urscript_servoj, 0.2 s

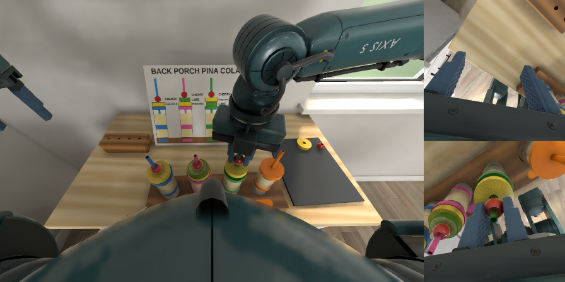R joints 114 28 -92 129 -68 85 -65, 279 -60 206, 1 -1 -100, -27 -96 0, 23. L joints 135 83 -108 112 -75 113 -125, 338 412 269, -1 0 -100, 42 -91 0, 71. Torso joints 428. Base. Head 0 50. Camera 106 0 472, 64 0 -77, 0 -100 0
servoj([1.9816, 0.4880, -1.6020, 2.2514, -1.1912, 1.4790, -1.1303]) # right
rq_move(202) # right
servoj([2.3577, 1.4557, -1.8928, 1.9491, -1.3063, 1.9700, -2.1739]) # left
rq_move(89) # left
set_torso([0.428])
set_base([0.000, 0.000, 0.0000])
set_head([0.0016, 0.8715])

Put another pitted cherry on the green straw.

servoj([1.9539, 0.4849, -1.6282, 2.2693, -1.2382, 1.4558, -1.1142]) # right
rq_move(216) # right
